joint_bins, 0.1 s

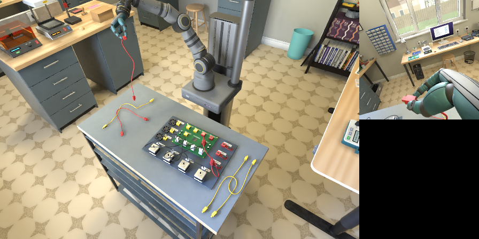R joints -87 -32 -101 51 14 83 25, 444 -195 1308, 27 81 -52, 90 -41 -16, 3, tips 14 29 105, 14 51 106, 6 38 53. Torso joints 506. Base. Camera 1014 614 1758, -51 -45 -73, -62 78 -5

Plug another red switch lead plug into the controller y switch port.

128 128 128 128 128 128 128 0 128 128 128 128 128 128 128 128 128 128 128 128 128
